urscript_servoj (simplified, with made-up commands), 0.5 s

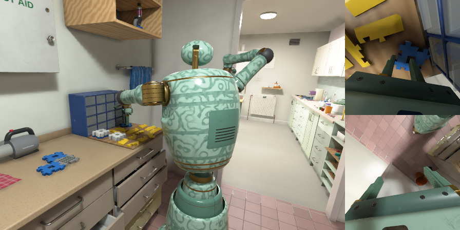R joints 35 137 -20 114 164 -99 33, 326 -467 328, 0 0 -100, 0 100 0, 110. L joints 91 14 -81 39 109 -103 -36, 675 197 40, 0 0 -100, 100 -4 0, 37. Torso joints 235. Base. Camera -662 593 445, 83 -50 -24, -51 -86 4
right: servoj([0.6162, 2.3952, -0.3406, 1.9884, 2.8586, -1.7281, 0.5820])
right: rq_move(0)
left: servoj([1.5809, 0.2425, -1.4057, 0.6780, 1.9081, -1.7907, -0.6254])
left: rq_move(169)
set_torso([0.235])
set_base([0.000, 0.000, 0.0000])

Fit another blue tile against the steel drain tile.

left: servoj([1.5545, 0.2226, -1.4007, 0.6294, 1.8785, -1.7478, -0.6777])
set_base([0.000, 0.000, 0.0004])
